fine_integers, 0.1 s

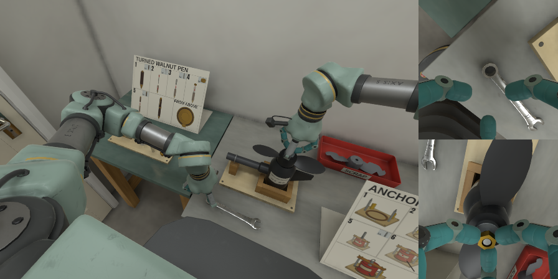R 536 -42 226, 0 -1 -100, 98 -21 0, 16, tips 0 -18 133, 14 9 133, -11 7 133. L 361 169 85, 10 -8 -99, 98 -15 11, 39, tips 0 28 133, 24 -14 132, -24 -14 132. Base. Head 25 48. Camera 99 35 692, 60 28 -75, 42 -91 0
53623,-4236,22557,24452,19694,-92,1596,0,-1782,13303,1428,859,13307,-1138,719,13310,36083,16915,8532,22951,19634,355,3916,0,2808,13251,2380,-1357,13221,-2351,-1379,13220,0,0,0,4371,8380

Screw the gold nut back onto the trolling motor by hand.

53567,-4246,22528,29310,11242,13,0,0,-1065,12951,614,343,12802,-640,314,12802,36066,16913,8538,22951,19632,360,3939,0,2803,13252,2369,-1358,13184,-2385,-1366,13186,2,4,1,4354,8377
